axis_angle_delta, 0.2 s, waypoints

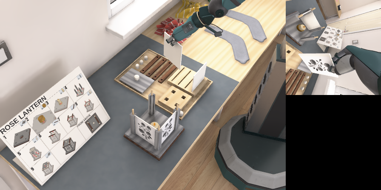R 184 -613 345, -36 -42 -83, 76 -65 0, 1, tips 15 39 125, 24 55 126, 7 55 125. Base. Camera 1176 -466 1197, -61 -18 -77, -27 96 -1

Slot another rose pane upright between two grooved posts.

position: 5.6 0.5 0.0; rotation: -0.09 -0.03 1.00 5.0; gripper: 0.0; thumb: 0.0 0.4 -0.1; index: -0.1 -0.3 -0.1; middle: 0.0 -0.2 0.0
base: 0.0 0.0 0.0
